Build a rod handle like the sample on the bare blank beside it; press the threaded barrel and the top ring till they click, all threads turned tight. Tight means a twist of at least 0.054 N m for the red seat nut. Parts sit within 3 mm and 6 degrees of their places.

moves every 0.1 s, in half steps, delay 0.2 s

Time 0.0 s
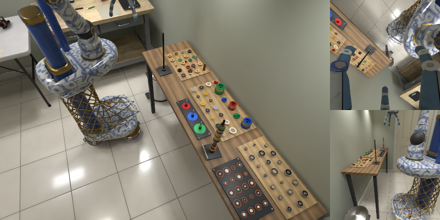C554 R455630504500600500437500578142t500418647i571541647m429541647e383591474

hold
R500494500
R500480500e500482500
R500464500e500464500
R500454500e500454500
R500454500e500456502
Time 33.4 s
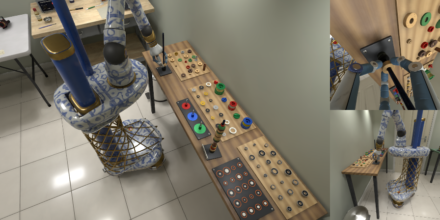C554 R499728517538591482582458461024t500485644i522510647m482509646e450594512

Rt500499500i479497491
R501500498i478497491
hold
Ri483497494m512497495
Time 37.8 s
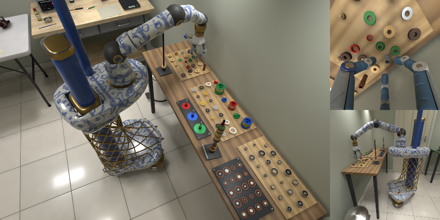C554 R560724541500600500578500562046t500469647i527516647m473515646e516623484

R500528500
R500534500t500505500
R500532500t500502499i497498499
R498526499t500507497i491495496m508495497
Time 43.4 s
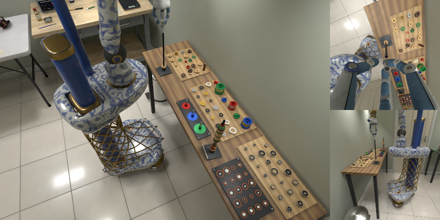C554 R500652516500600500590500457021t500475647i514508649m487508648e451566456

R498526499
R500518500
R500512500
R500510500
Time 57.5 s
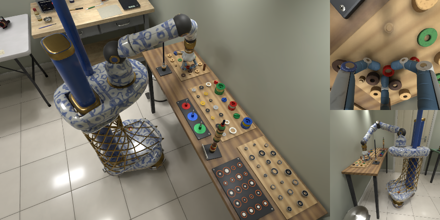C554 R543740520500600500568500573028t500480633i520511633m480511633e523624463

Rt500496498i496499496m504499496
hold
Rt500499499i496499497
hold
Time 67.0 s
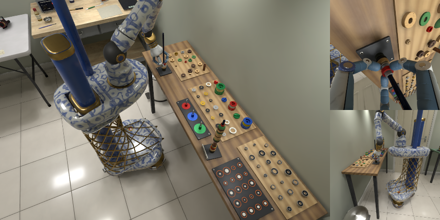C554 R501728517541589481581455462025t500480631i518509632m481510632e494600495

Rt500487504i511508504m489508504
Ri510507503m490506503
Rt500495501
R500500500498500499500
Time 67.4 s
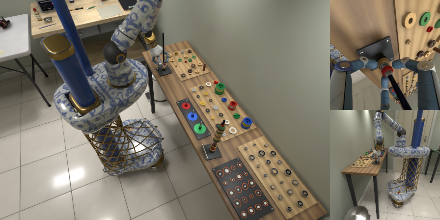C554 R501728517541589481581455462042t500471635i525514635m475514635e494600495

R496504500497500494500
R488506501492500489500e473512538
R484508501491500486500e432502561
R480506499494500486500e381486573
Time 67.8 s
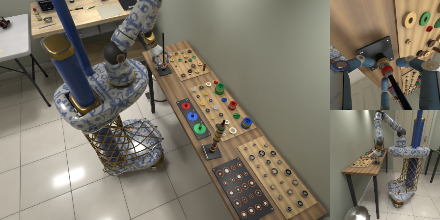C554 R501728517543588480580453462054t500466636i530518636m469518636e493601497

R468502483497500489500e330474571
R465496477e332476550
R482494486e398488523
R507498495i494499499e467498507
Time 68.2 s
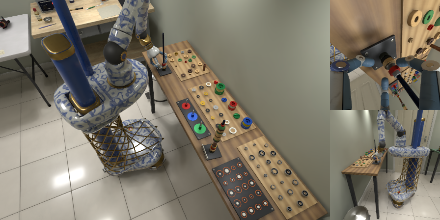C554 R497730515550583476575444465055t500466636i531518636m469518636e470599511

R520500497i493500499
R519500494t500499501i493501500
R515500488
R516500483i492502499
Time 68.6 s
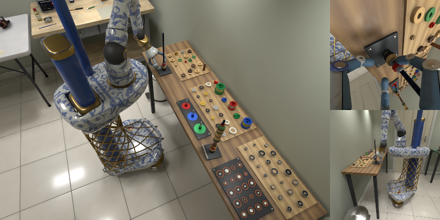C554 R496729514551583476575444465055t500466636i534516636m469518636e457598514

R511500479
R511500492i490501498
R525500538502500501500
R532500569i493498498
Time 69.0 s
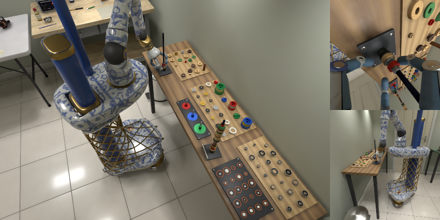C554 R499729512551583476575444465057t500465637i534519638m469518636e459598513

R516502547i500498499
R494500512i504499500
R484498501i505499501m503499500
R482500504i504500501m503497499
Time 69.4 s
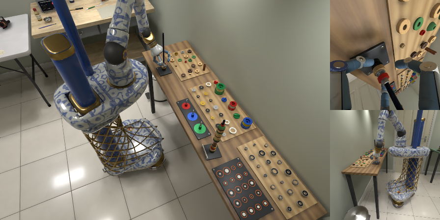C554 R504730521550583476575444465054t500465637i525518635m467519637e463600514

R482500509m504497499
R485500512
R489500517m506497498
R489500503m507497498
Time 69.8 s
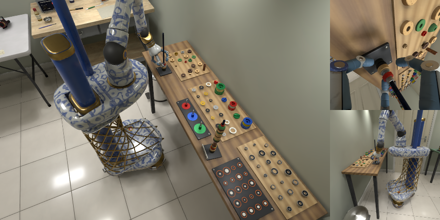C554 R500729521550583476575444465057t500465637i530517636m466519637e461599514

R474500459m508498498
R467500429m507499498e474486493
R484500449m500501500
R507500486m498502501
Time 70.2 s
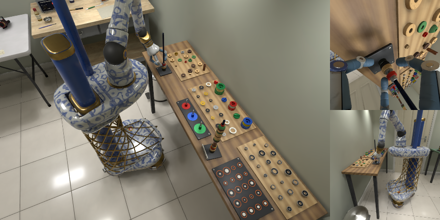C554 R497730520550583477575444465053t500465637i530517636m471516636e458599515

R520500497m497502502
R522500493i496503501m498501501
R519502490i496503500
R515500485i494503500
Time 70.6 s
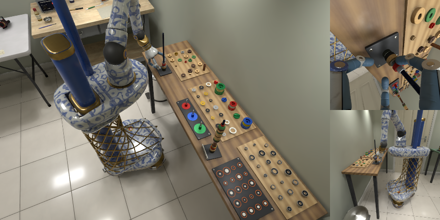C554 R495730514551583477576444465054t500465637i534515636m471517636e457598514

R510500481i492502499
R513500493i491501499
R526500541i491499498
R533500571i493498498
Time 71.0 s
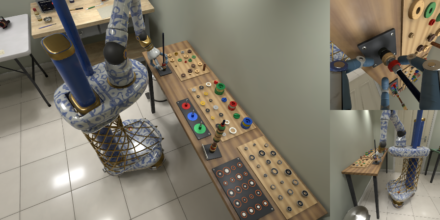C554 R499730512550583477575444465057t500465637i536519638m470518637e458598513

R517500550i500498499
R495500513i503499500
R482498500
R480500503
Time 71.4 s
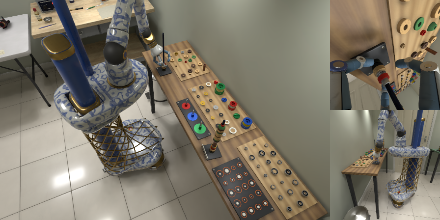C554 R504730521550583476575444465054t500465637i527518636m468519637e462600514

R482500509m503497498
R486500513i501500500m504497498
R491498518m505497498
R489500503m506497498
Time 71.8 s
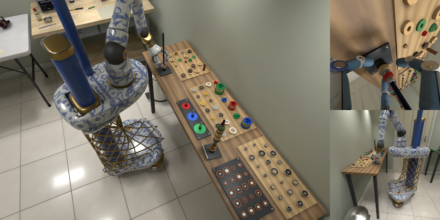C554 R500730521550583476575444465056t500465637i530518636m466519637e460600515

R474500459m508498498
R467500429m507500498e473486495
R484500449m501501500e488492496
R507502486m498502501
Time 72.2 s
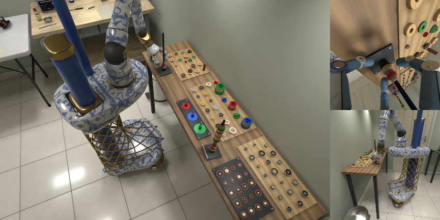C554 R498730522550583476575444464054t500465637i530518636m469516636e458599515

R519500499
R520500492i496502501m498501501
R518500487i495503501
R516500483
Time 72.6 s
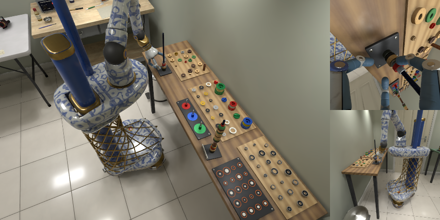C554 R495730515551583477576445465054t500465637i534515636m471517636e457598514

R512500481i492502499m499500500
R512500495i491501498
R526500541i491499497
R533500571i493498497
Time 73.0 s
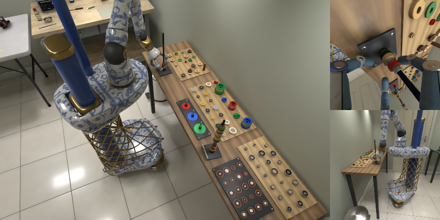C554 R499730512550583477575444465057t500465637i535519638m470518636e458598514

R517500550i500498499
R495500513i503498501
R481498501i504499501
R480500503m503498499
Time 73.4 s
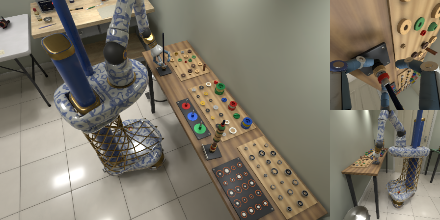C554 R504730521550583476575444465054t500465637i526519635m467519637e462600514

R482500509m504497499
R486500513
R491500518m506497498
R493500517m507497498
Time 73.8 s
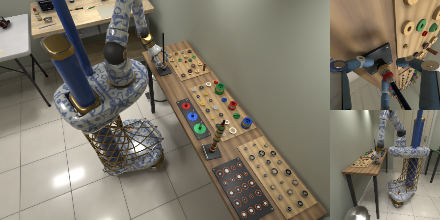C554 R500730521550583476575444465057t500465637i530518636m466519637e460600515

Rm508498498
Rm509499498
hold
hold
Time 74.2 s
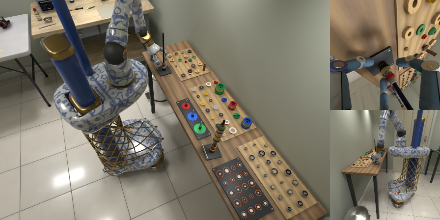C554 R498730524550583476575444465056t500465637i530518636m466516637e460600515

Rm505503500
Rm504504500
Rm504505500
R494500481m504506500
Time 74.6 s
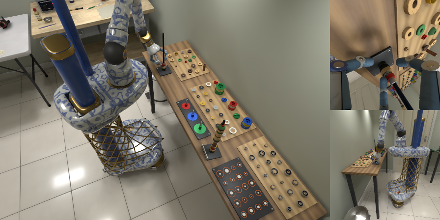C554 R498730524550583476575444464052t500465637i530518636m470513635e460600515

R477500441m504507500
R473498427m502507501e474486493
R488498458m497501501e491492495
R508500489m495499501e507500499
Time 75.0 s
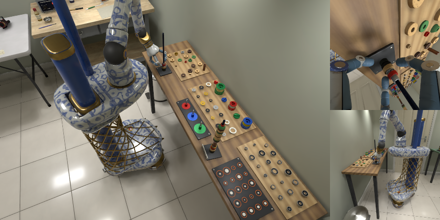C554 R496730519550583476575444465052t500465637i530518636m474518635e457599515

R518500496
R520500492i496502500m498499500
R520500488i495503500m499499500
R516500483
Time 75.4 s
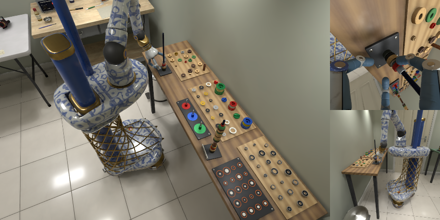C554 R496730514550583477576445465055t500465637i534515636m471518636e457598514

R510500481i492502500
R514500503i491501499
R529500552i490499498
R532500569
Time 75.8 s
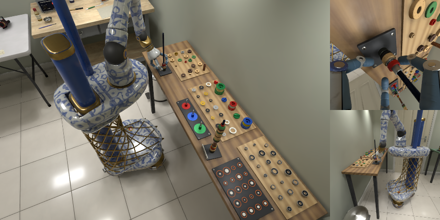C554 R499730512550583477575445465057t500465637i535520637m470517636e458598514

R511500540i501499500
R491500509i504499501
R481500501
R480500503
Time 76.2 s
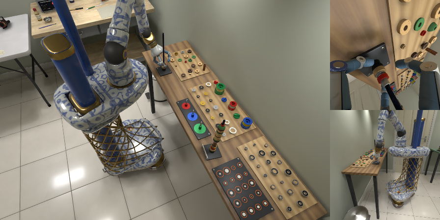C554 R504730521550583476575444465054t500465637i526519636m468518637e462600515

R482498509m504497499
R485500515m505497498
R491500518m506497498
R486500497m508497498
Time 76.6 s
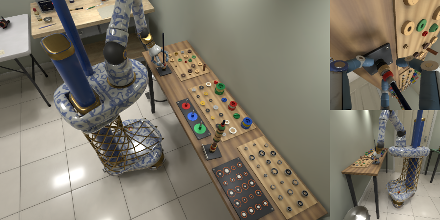C554 R500730521550583476575444465057t500465637i530518637m466519637e460600515

R471500448m509498498
R469500430m506500499e473488495
R488500458m499501500e491494495
R510500489m497502501
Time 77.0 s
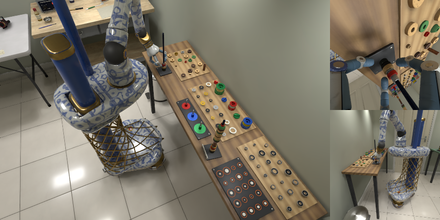C554 R496730519550583476575444465052t500465637i530518637m471516636e457599515

R520500497i496502499
R520500492i496502500
R518502487i495503499m499500500
R516500483i493502499
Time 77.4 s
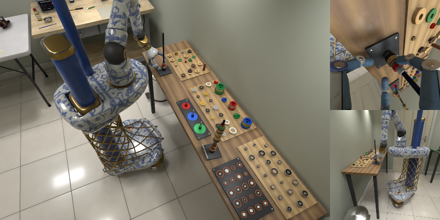C554 R496730515550583477576445465055t500465637i534515637m471517636e456598515

R510500481i492502499
R515500501i491501498
R528500551i491499498
R529500569i495498498
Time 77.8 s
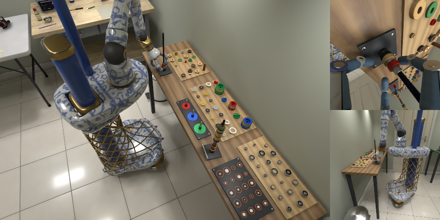C554 R499731512550583477576445465057t500465637i534520637m470517636e458599514

R513500540i501498500
R492498507i504499501
R481498501i504499501
R481500506m503498499
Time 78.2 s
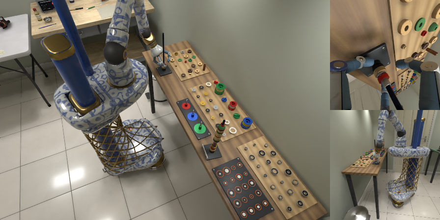C554 R504731521550583476575444465054t500465637i527518635m467519637e462601515

R482500509m504497499
R485500512m505497498
R489500517m506497498
R486500497m507497498
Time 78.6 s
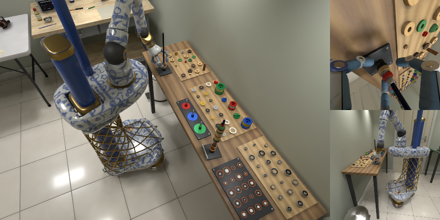C554 R500730521550583476575444465057t500465637i530517636m466519637e460600515

R472500449m508498498
R469500430m505499499
R488500458m499501500e472496501
R510500489m498502501e487502504
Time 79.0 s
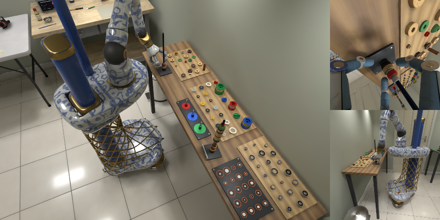C554 R496731519550583476575444465053t500465637i530517636m471516636e457600515

R520500497m497502501e494504503
R520500492i497503501e495506504
R518500487i496503501e494504503
R516500483i494503500e491504504
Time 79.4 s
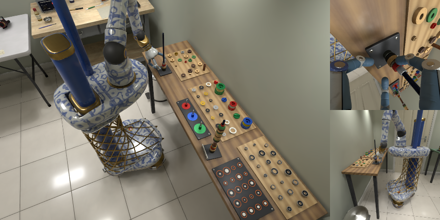C554 R495731514550583477576445465054t500465637i533514636m471517636e452599516

R510500481i492502499e487504504
R514500503i491502498e493506505
R529500552i491500498
R531500570i494499498
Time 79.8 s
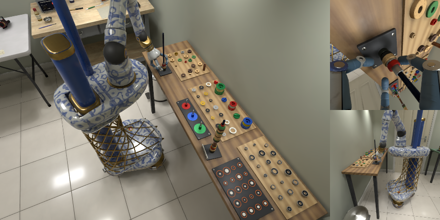C554 R499731512550583476575445465057t500465637i534519638m470518636e451600516

R511500540i501498500
R491498509i504498500
R481498501i504499501
R482500504m503497499
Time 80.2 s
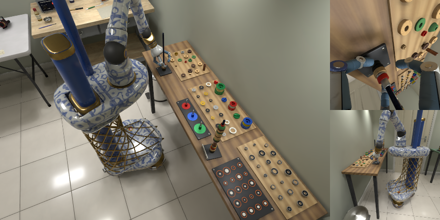C554 R504731521550583476575444465054t500465637i526519636m468519637e455601517

R484500510
R485500515m505496498
R491500518m506497498
R494500515m507498498
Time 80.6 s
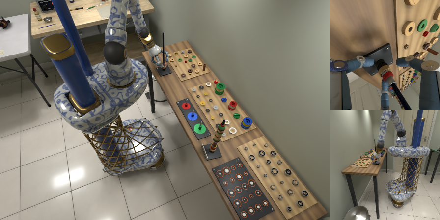C554 R500731521550583476575444465057t500465637i530518636m466519637e453601517

R499500511m508499498
Rm509499498
Rm510499498
Rm511499498
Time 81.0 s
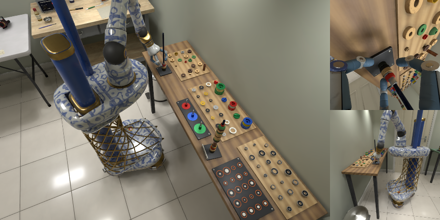C554 R498731524550583476575444465057t500465637i530518637m465516637e452602518

R493500483m512500498
R476500442e446494499
R472500429m509501498e426496500
R488498458m498501501e450502501
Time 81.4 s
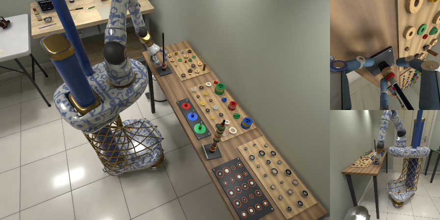C554 R498731523550583476575444464054t500465637i530518637m469516636e452601518

R510498489m494501501e486504502
R520500497i494500499e501506503
R520500492m496500501e502506505
R517500489i494502499e497506505
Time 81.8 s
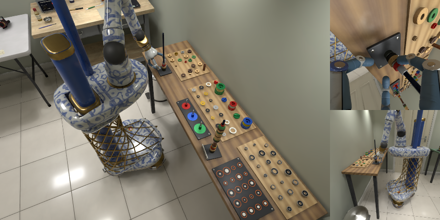C554 R495731514550583477576445465054t500465637i535516637m474517636e441601518

R513500484i493502499e491506504
R510500481i492502499
R515500501i491501499
R530500550i491499498e531506505
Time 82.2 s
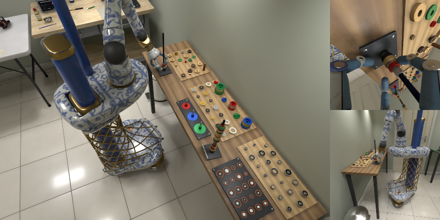C554 R498731513550583477576445465056t500465637i535517637m470517636e441602518

R532500569i494498498e540508505
R511500540i501498500e519504503
R491498509i504499501e496500500
R481498501e485498499
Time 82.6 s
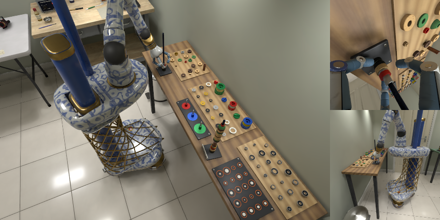C554 R503731520550583476575444465052t500465637i526519636m470517637e446603519

R479500505m503498498e489498499
R482500509m504497498e494498499
R486500513i501500500e498500499
R491500518m506496498
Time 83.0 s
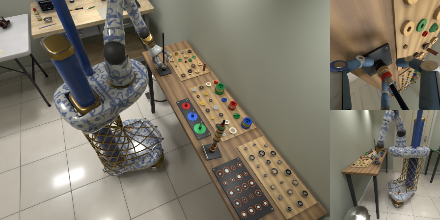C554 R501731521550583476575444465057t500465637i529518637m466520638e444603519

R486500497m508497497
R470500450m509498497
R469498430
R488498458m499501501e462502498
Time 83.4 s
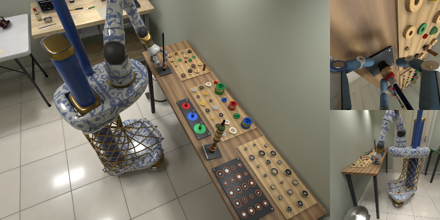C554 R498731523550583476575444465055t500465637i530518637m467516636e443603519

R510500489
R520500497i494500499
R520500492i494501499m498501501
R518500487i494502499
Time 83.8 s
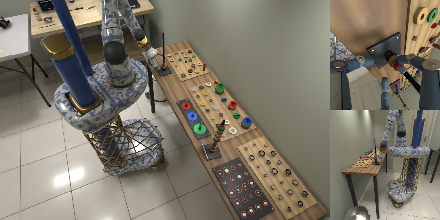C554 R495731514550583477576445465055t500465637i535516637m471517636e435603518

R516500483i493502499
R510500481i492502499
R514500503i490502499
R529500549i490500498
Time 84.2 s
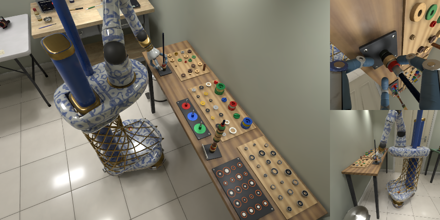C554 R498731513550583477576445465057t500465637i535517637m470517637e437603519

R532500569i493499498
R513500540i502498500
R491498509i505499501
R481498501i505499501
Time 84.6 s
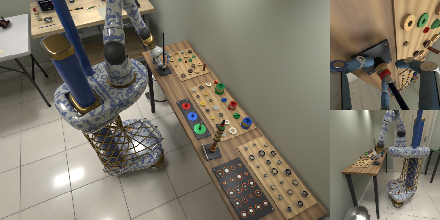C554 R503731520550583476575445465052t500465637i525519636m469518637e444604520

R482500504m503497498
R482500509m504497498
R485500512m506496498
R489500517m507496498
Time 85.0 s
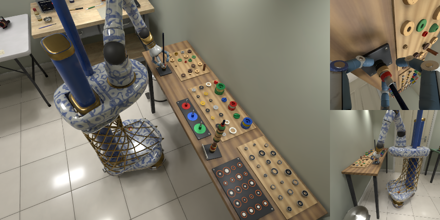C554 R501731521550583476575444465057t500465637i530517636m466520638e442604520

R495500518m508497497
Rm510498497
Rm511498497
Rm512498497
